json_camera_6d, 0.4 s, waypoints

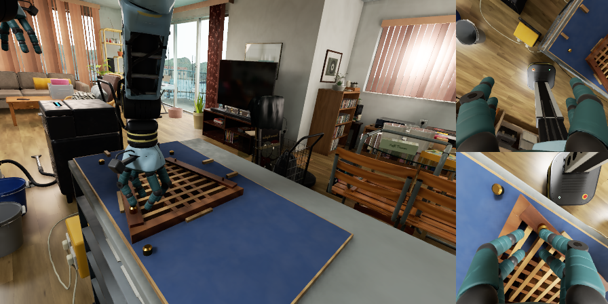R -192 107 520, -9 93 34, -96 -17 22, 22, tips 19 -19 131, 19 19 131, -19 19 131, -19 -20 131. L -644 -316 674, -8 93 35, 97 16 -21, 112, tips 19 66 131, 19 -66 131, -19 -66 131, -19 66 131. Base. Camera 372, 8 -93 -35
{"right": {"position": [-0.192, 0.107, 0.520], "rotation": [-0.267, 0.310, -0.912, -0.960, -0.173, 0.222], "gripper": 0.022, "thumb": [0.019, -0.019, 0.131], "index": [0.019, 0.019, 0.131], "middle": [-0.019, 0.019, 0.131], "ring": [-0.019, -0.020, 0.131]}, "left": {"position": [-0.644, -0.316, 0.674], "rotation": [0.248, -0.321, 0.914, 0.965, 0.162, -0.205], "gripper": 0.112, "thumb": [0.019, 0.066, 0.131], "index": [0.019, -0.066, 0.131], "middle": [-0.019, -0.066, 0.131], "ring": [-0.019, 0.066, 0.131]}, "base": [0.000, 0.000, 0.000]}

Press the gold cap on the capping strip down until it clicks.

{"right": {"position": [-0.186, 0.101, 0.509], "rotation": [-0.311, 0.313, -0.897, -0.947, -0.181, 0.265], "gripper": 0.027, "thumb": [0.019, -0.020, 0.131], "index": [0.019, 0.022, 0.132], "middle": [-0.019, 0.020, 0.131], "ring": [-0.019, -0.020, 0.131]}, "left": {"position": [-0.643, -0.316, 0.673], "rotation": [0.248, -0.323, 0.913, 0.965, 0.163, -0.205], "gripper": 0.112, "thumb": [0.019, 0.066, 0.131], "index": [0.019, -0.066, 0.131], "middle": [-0.019, -0.066, 0.131], "ring": [-0.019, 0.066, 0.131]}, "base": [0.000, 0.000, 0.000]}
